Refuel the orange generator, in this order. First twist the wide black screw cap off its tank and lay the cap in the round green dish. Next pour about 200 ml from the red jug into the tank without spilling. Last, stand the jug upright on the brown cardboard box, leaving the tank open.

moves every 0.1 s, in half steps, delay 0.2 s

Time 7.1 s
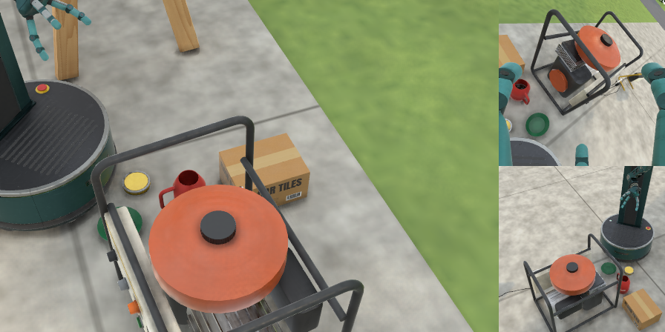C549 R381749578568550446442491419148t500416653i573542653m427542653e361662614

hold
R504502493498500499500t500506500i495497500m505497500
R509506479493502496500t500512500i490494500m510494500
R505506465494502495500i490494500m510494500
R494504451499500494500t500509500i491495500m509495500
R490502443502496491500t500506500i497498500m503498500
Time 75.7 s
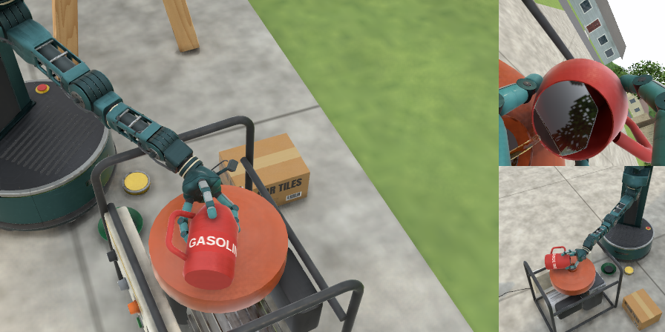C549 R483782450527507404417452473102t500441652i549528652m446531652e403767544

hold
R499496502496500499500
R499496502494500501500
hold
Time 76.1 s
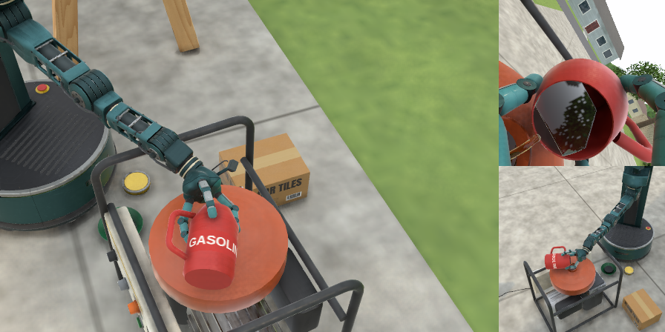C549 R483782450527506404416452473102t500441652i549528652m446531652e403767544

R502494501
R502494501496500499500
hold
R499498502496500502500
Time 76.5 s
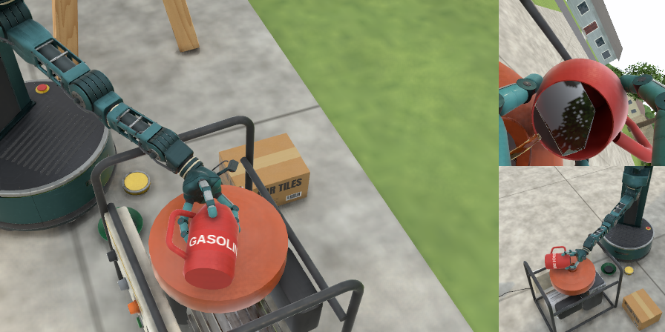C549 R483782450527504404416452474102t500441652i549528652m446531652e403768544

hold
R500496500496500499500
R500494500496500499500
hold
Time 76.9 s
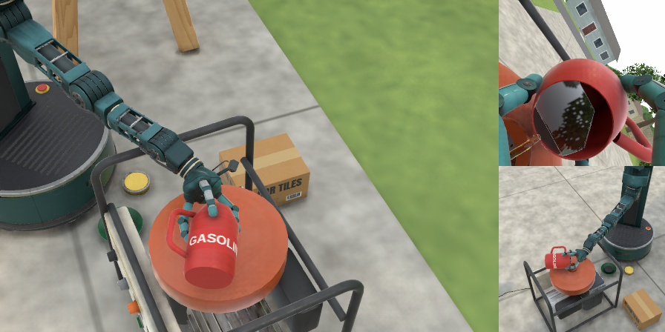C549 R483782450527502404417451475102t500441652i549528652m446531652e403768544

R499496502497500500500
R499496502494500501500
hold
hold
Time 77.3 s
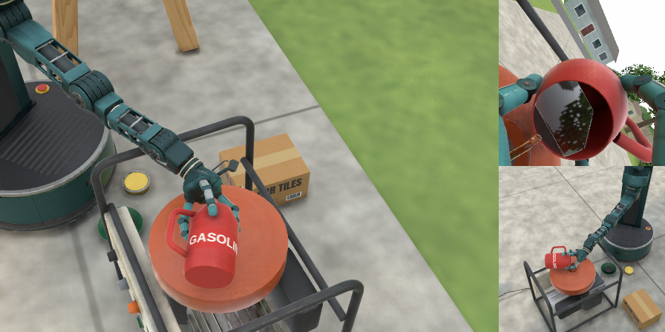C549 R483782450527501404417450476102t500441652i549528652m446531652e403769545

R500494500496500499500
hold
hold
R499498502497500500500
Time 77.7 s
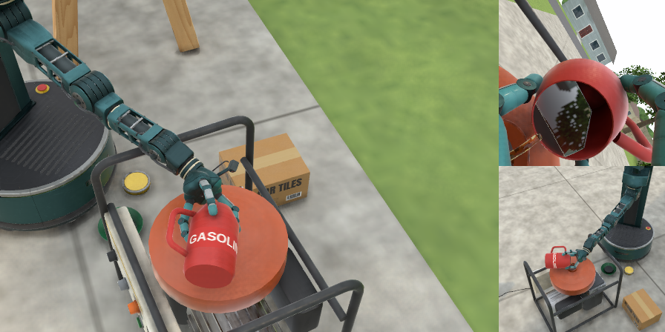C549 R483781450527499404417450477102t500441652i549528652m446531652e403769545

hold
R500498500502500501500
R498496499507500501500
R496498499511500499500
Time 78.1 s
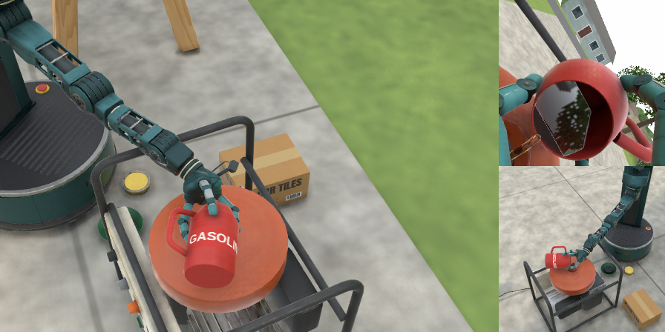C549 R483782450527499404417450477102t500441652i549528652m446531652e403770545

R496504499514500499500
R494506501517500498500
R494502501518500497500
R493502502520500498500
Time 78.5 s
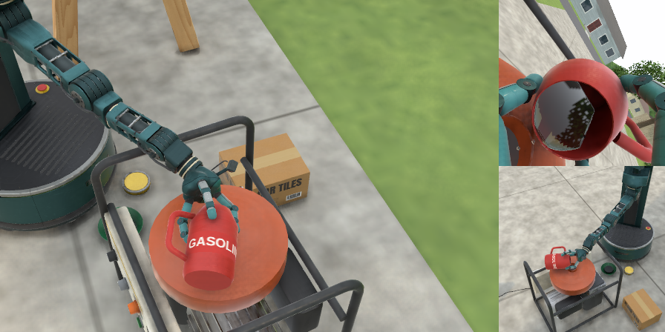C549 R483783450528511405416454470102t500441652i549528652m446531652e402767544

R493498502518500500500
R493494502516500500500
R493488502514500499500
hold
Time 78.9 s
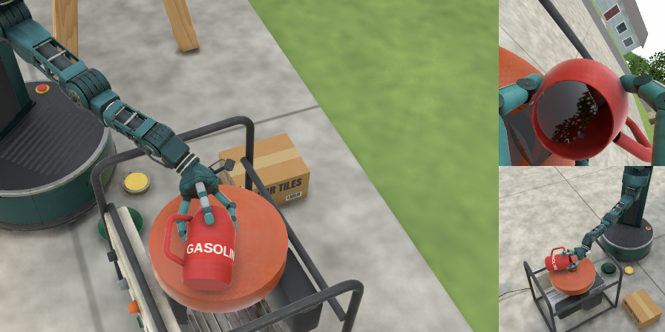C549 R481784450528524407416459464102t500441652i549528652m446531652e402765542

hold
hold
hold
R499492502503500500500
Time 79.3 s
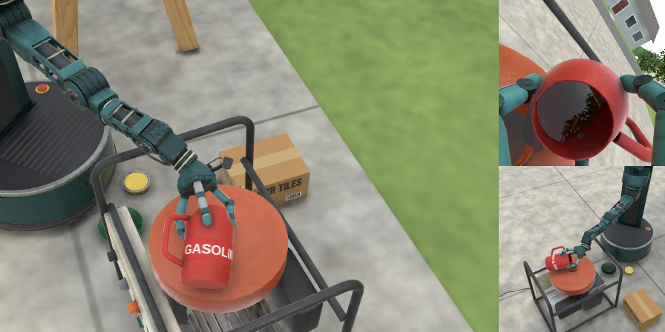C549 R481784450528529408416462462102t500441652i549528652m446531652e401763542

R495486503508500499500
R491472505514498499500
R493460512520498498500
R514440533518498497500
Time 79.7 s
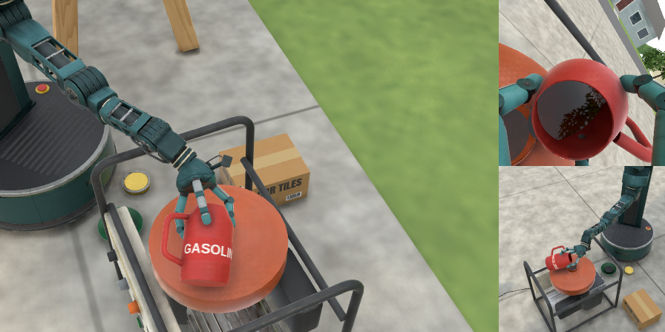C549 R480782451528536411416465459102t500441652i549528652m446531652e401762541

R537430556514498496500
R549430572514498493500
R548436576515498491500
R549442579516498490500
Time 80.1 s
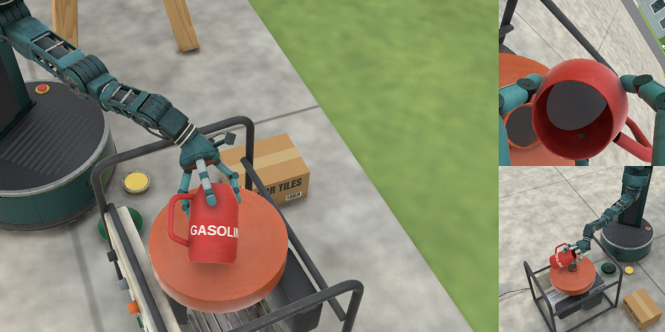C549 R485770460531545416416473454102t500441652i549528652m446531652e403754542

R549448585517498488500
R548456589520498488500
R545462589522496489500
R543466593523496488500
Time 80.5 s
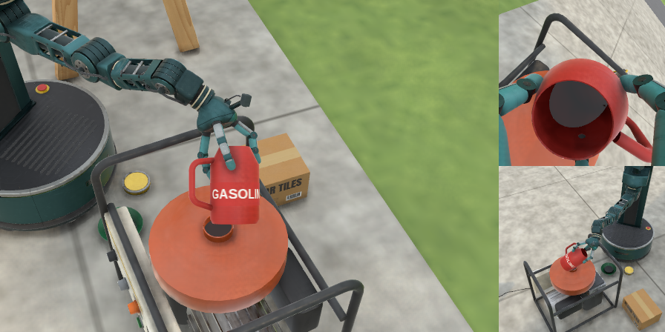C549 R497758481537556426415488449102t500441652i549528652m446531652e409745551

R543470595525498489500
R542474597525498489500
R539476597525496489500
R538484599525496492500
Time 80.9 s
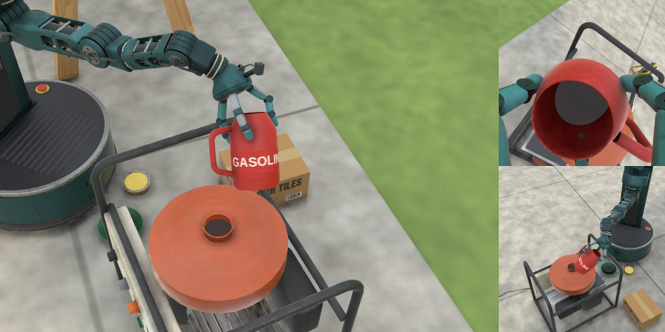C549 R506752502543566438415506447102t500441652i549528652m446531652e413740558

R537486600526496493500
R532490602526496493500
R531494601526496493500
R528500601527494496500
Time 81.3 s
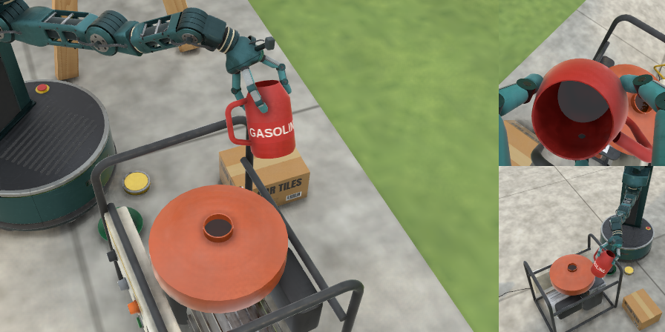C549 R514751521548574452417519447102t500441652i549528652m446531652e416737564

R527504603525494498500
R524510603525494498500
R522520602524494499500
R518530598523496501500
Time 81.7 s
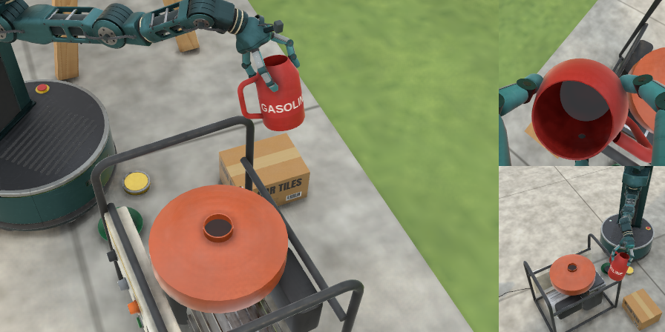C549 R521752547551581472420534450102t500441652i549528652m446531652e420738573

R516538596522496502500
R513550591519494505500
R508560584516494506500
R504572573512496507500
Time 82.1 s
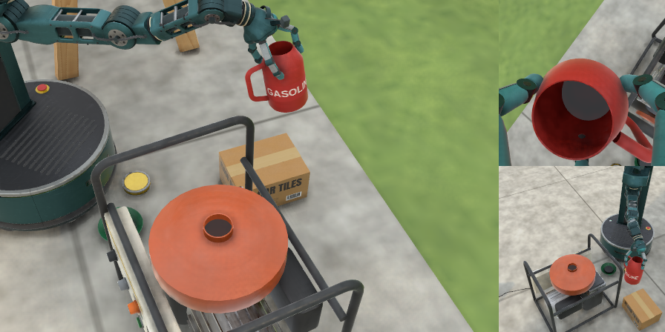C549 R524762569550586488421540453102t500441652i549528652m446531652e423746581

R501580565509496508500
R494586555506496508500
R490592546505496509500
R487598538502496510500
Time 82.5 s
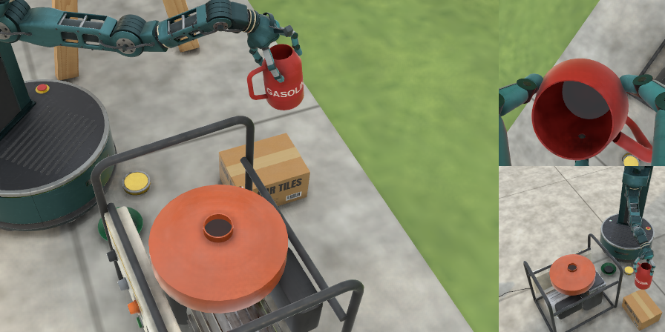C549 R524780584545589496420538454102t500441652i549528652m446531652e424760587

R483598533501498508500
R480598527499498507500
R475598524498498506500
R472600518496498507500
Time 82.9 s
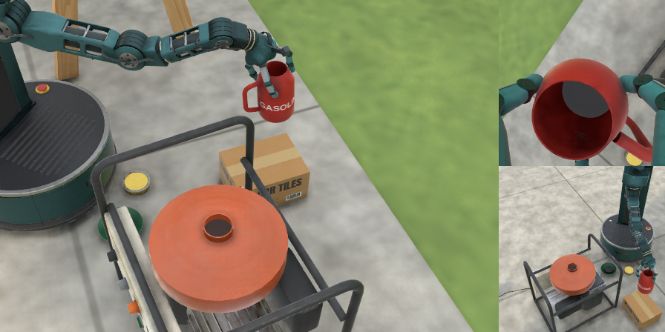C549 R521802591539592498419533452102t500441652i549528652m446531652e422775591

R472598518496498507500
R469596519498498506500
R468598517499498504500
R468600517499500504500
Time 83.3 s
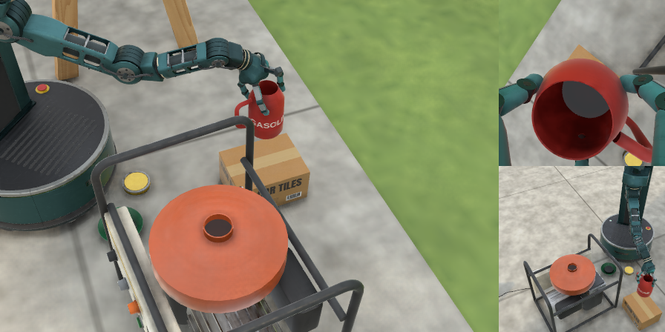C549 R514825596534594496418528451102t500441652i549528652m446531652e416790594

R468596517
R469586519
R474570515
R481550510501502498500
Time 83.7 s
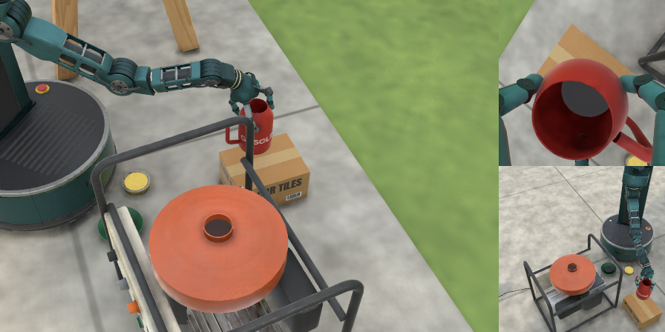C549 R508844599532595496417526450102t500441652i549528652m446531652e410800596

R486532507
R493514505
hold
hold
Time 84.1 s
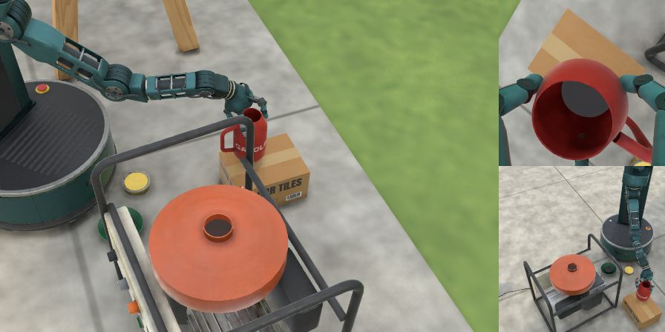C549 R505855601533594496417527451102t500441652i549528652m446531652e405808597

hold
R500504500500500497500
R500514500501500496500
R500526500
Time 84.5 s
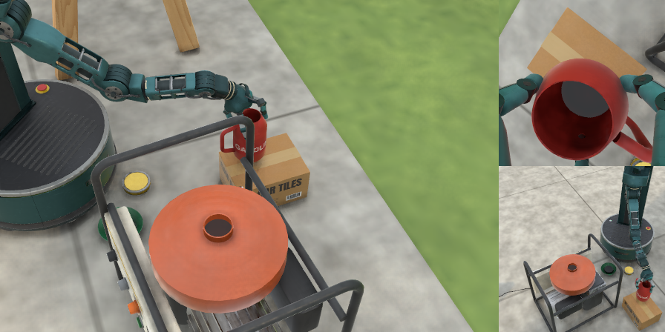C549 R505855601533594496417527451102t500441652i549528652m446531652e405808597

R498532499501500498500
R498528499
R498520499
R500506500
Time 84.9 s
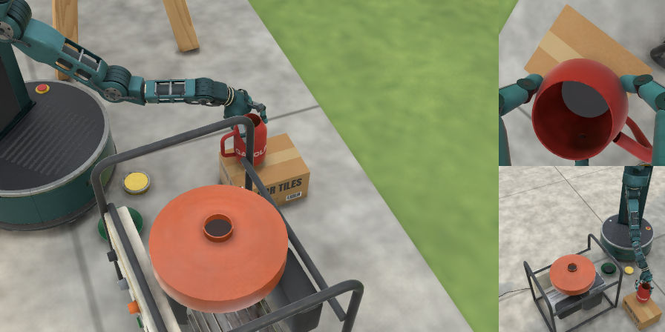C549 R504863601535594497417529452102t500441652i549528652m446531652e404809597

R500500500
hold
hold
hold
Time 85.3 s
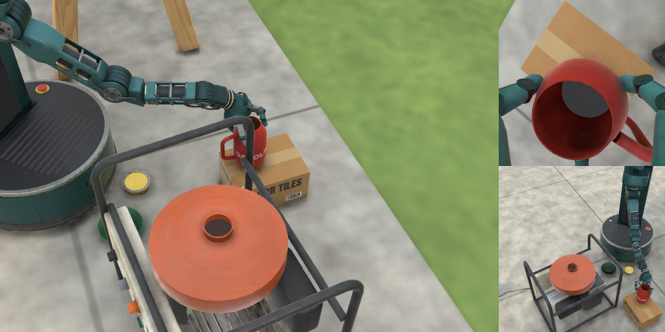C549 R505864601535594497418529452102t500441652i549528652m446531652e404809597

R500500500
R500506500
R500508500
R500508500
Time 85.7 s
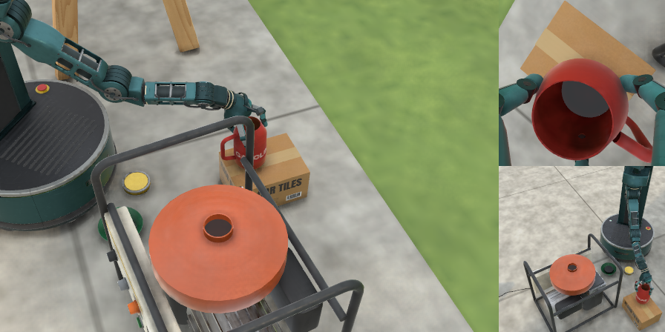C549 R505865601535594497418529452102t500441652i549528652m446531652e404809597

R500508500
R499510502
R499514502
R497518500
